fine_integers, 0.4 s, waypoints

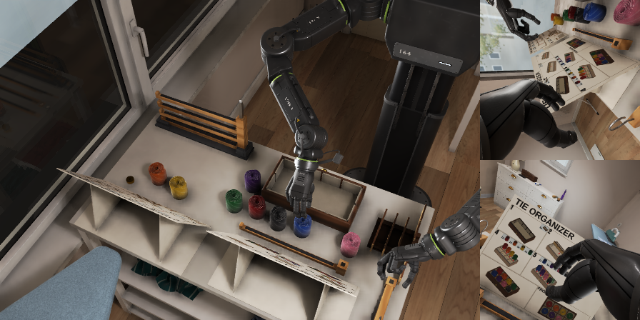R 642 -152 261, 15 20 -97, 99 -3 14, 27, tips 13 20 105, 20 60 105, 5 59 105, -8 34 56, -18 33 50. L 731 126 253, 67 0 -74, -1 100 0, 43, tips 13 -11 105, 20 -67 105, 5 -67 105, -8 -34 56, -18 -33 50. Base. Camera 1373 66 1463, -53 -30 -79, -45 89 -4
64155,-15161,26052,-21960,-21551,-3852,2707,1275,1957,10485,1975,5953,10539,526,5896,10527,-822,3395,5591,-1834,3286,5024,73069,12591,25257,-109,24088,8,4281,1287,-1149,10469,1985,-6706,10530,545,-6676,10508,-795,-3387,5559,-1805,-3271,4969,0,0,0

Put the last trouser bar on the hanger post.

64212,-15216,14883,-21956,-21550,-3861,2753,1288,1941,10487,1973,5959,10537,529,5889,10530,-823,3398,5605,-1821,3286,5029,73052,12564,14135,-102,24090,16,4260,1298,-1095,10489,1982,-6711,10527,542,-6680,10504,-795,-3391,5571,-1790,-3271,4973,-1,-9,0
